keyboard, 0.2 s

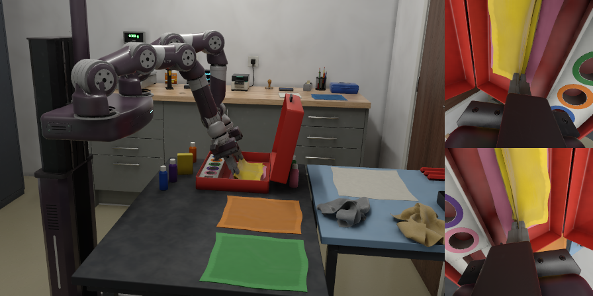R 58 536 1543, 42 90 -5, 90 -43 -12, 3. L 81 536 1724, 44 90 -6, -89 44 12, 3. Base. Camera 586, 0 28 96, 100 -1 0

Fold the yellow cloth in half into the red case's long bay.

R> a8 f8 w1 j1 x3 L> a8 f8 w1 j1 x3
